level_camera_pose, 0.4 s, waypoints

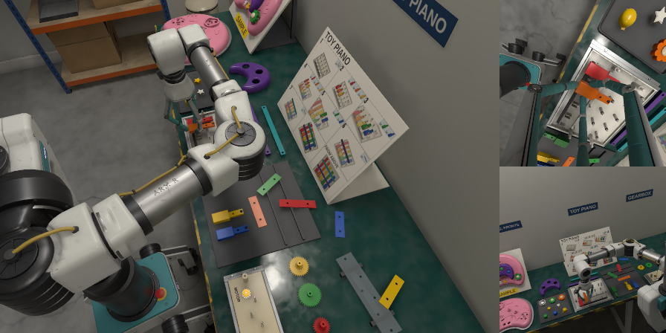R -222 763 701, 3 100 2, 96 -3 27, 28, tips 0 -18 199, 18 11 199, -18 11 200. Base. Camera 812, -4 82 58, 100 5 0
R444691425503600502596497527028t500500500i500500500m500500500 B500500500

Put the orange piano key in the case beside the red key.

R444694425503600502596497527013t500501500i490498497m510498498
